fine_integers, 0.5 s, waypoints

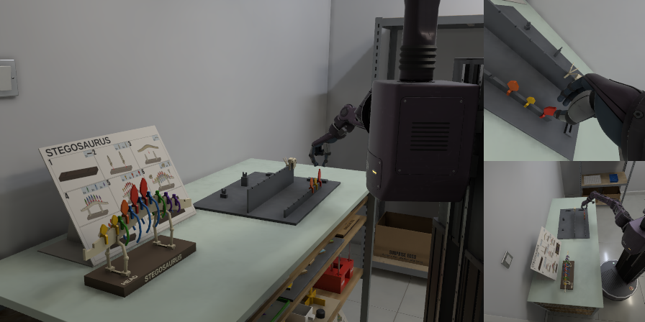R 135 -699 104, 1 0 -100, 91 -41 1, 15, tips 12 25 105, 20 53 105, 5 53 106, -8 34 55, -18 33 50. Base. Camera 342 908 474, 4 -97 -22, -100 -4 0
13493,-69915,10388,26345,17054,115,1522,1228,2516,10472,1984,5267,10548,489,5330,10568,-827,3413,5542,-1798,3252,5032,0,0,0

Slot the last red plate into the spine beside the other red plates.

13646,-69823,6279,26353,17048,95,1513,1227,2489,10470,1986,5261,10548,486,5369,10573,-830,3426,5542,-1777,3252,5038,2,-23,1
